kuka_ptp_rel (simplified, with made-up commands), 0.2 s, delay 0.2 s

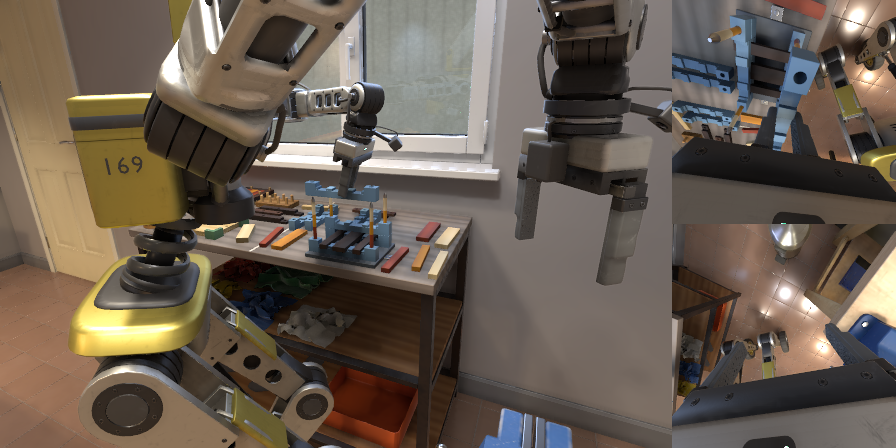R joints -33 131 29 112 -61 69 -141, 398 -284 231, 0 0 -100, 0 -100 0, 110. L joints 84 62 -83 130 -83 107 30, 290 253 176, -20 17 -97, -63 -77 0, 21. Torso joints 301. Base. Camera 86 -614 402, 19 93 -33, 98 -21 -4

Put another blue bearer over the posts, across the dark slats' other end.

L: PTP_REL {A1 -3.25, A2 -0.06, A3 -1.92, A4 -0.37, A5 -4.40, A6 -2.67, A7 -0.56}
L: GRIP(0.0)
